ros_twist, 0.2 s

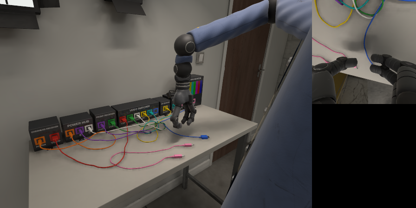R 589 -273 68, -8 1 -100, 23 -97 -2, 32, tips 0 -28 158, 15 26 160, -15 26 160. Base. Camera 82 250 423, 77 -55 -33, -58 -81 0

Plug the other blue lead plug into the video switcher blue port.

twist: {linear: {x: -0.081, y: -0.114, z: -0.008}, angular: {x: -0.04, y: -0.02, z: 1.29}}
gripper: {position: 0.032}
thumb: {thumb_x: 0.000, thumb_y: 0.000, thumb_z: 0.000}
index: {index_x: 0.000, index_y: 0.000, index_z: 0.000}
middle: {middle_x: 0.000, middle_y: 0.000, middle_z: 0.000}
cmd_vel: {linear: {x: 0.000, y: 0.000}, angular: {z: 0.00}}
